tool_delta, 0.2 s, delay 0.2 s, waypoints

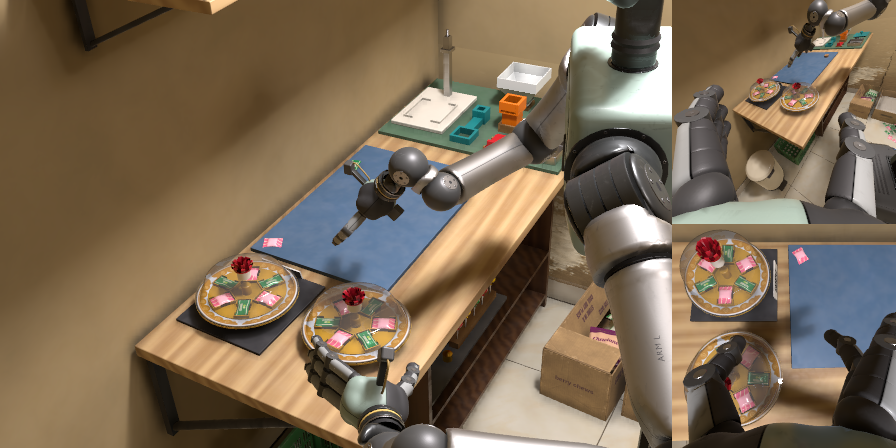R -52 1032 1479, -52 78 36, 50 -7 86, 93, tips 0 -55 145, 23 103 129, 0 55 147, -23 102 129. L -32 879 900, -13 22 97, 95 32 5, 126, tips 0 76 145, 23 -74 147, 0 -74 147, -23 -74 147. Camera 1230, -5 57 82, 100 8 0

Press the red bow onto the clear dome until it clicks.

R524549512494500506506t500496500i500499500m500503500r500500500 L499499500501500500500
